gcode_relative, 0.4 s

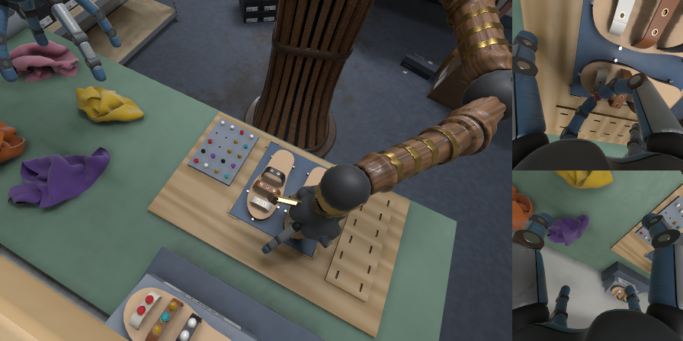R 555 -607 350, 28 1 -96, 47 87 14, 195, tips 0 -110 179, 109 0 179, 0 109 179, -109 0 179. L 777 -20 79, 0 0 -100, -77 -64 0, 12, tips 0 15 162, 130 0 170, 0 -16 163, -133 0 169. Camera 945 -174 743, -42 0 -91, -13 99 6

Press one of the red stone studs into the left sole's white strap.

T2 G91 G1 X0.2 Y-0.2 Z-8.2 A0.0 B0.0 C0.0 S0.0
